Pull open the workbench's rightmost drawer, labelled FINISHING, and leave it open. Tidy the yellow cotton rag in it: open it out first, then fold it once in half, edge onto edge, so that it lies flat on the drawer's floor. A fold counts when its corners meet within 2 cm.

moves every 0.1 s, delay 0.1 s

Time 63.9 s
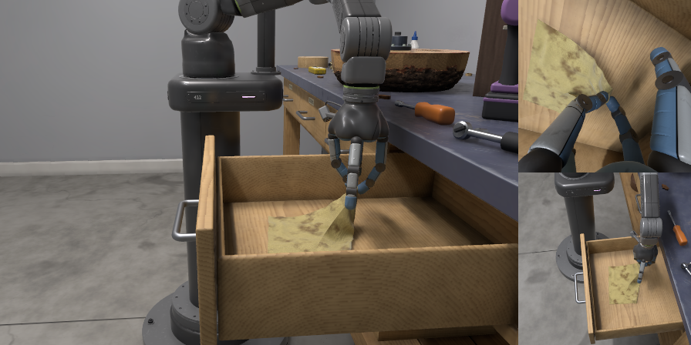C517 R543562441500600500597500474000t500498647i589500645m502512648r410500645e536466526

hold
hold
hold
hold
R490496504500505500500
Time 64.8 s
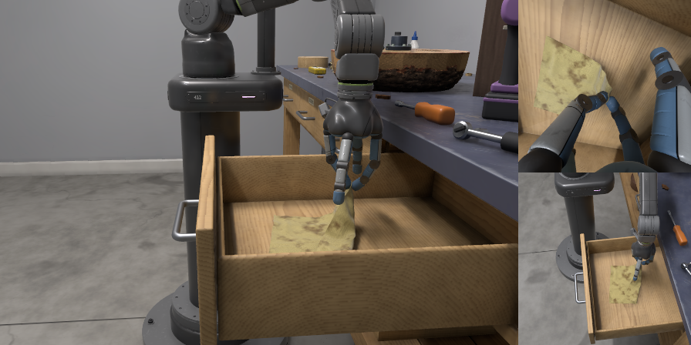C517 R538560444500600500591500458000t500498647i589500645m502512648r410500645e537462529

R466496510500517500500
R465500508500516500500
R466504506500514501500
R468509504500511501500
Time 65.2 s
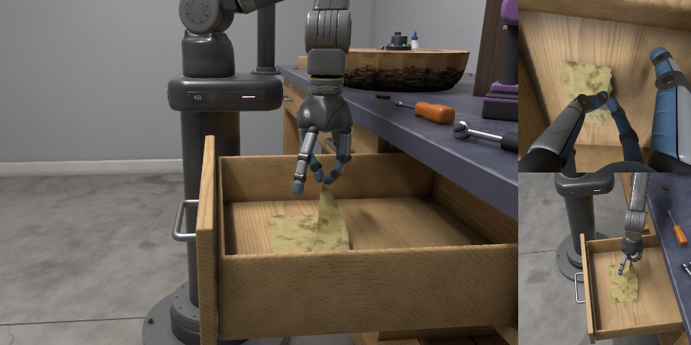C517 R527560448500600500582500442000t500498647i589500645m502512648r410500645e537459531

R471513503501509501500
R475514503501507500500e499506494
R481512502500506500500
R488507501
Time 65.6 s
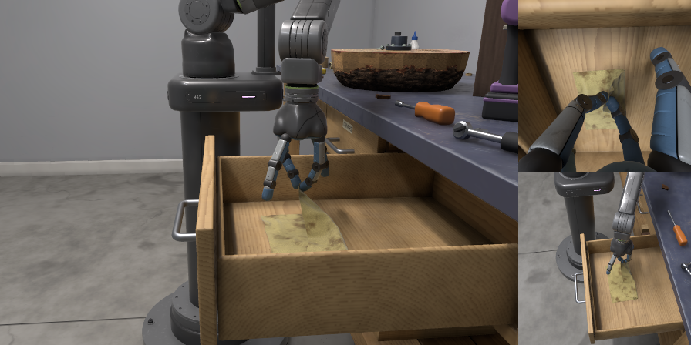C517 R516564449500600500574500433000t500498647i589500645m502512648r410500645e536460528

R495504500
hold
hold
hold
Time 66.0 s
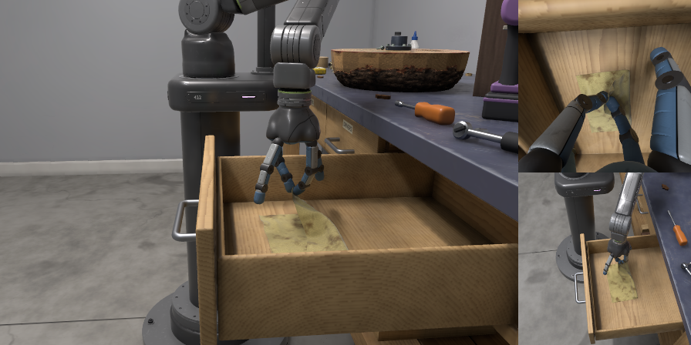C517 R515565449500600500573500432000t500498647i589500645m502512648r410500645e536460528

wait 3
R503497499500494500500
R507494499500488500500
R511491498500483500500
R513491498500480500500
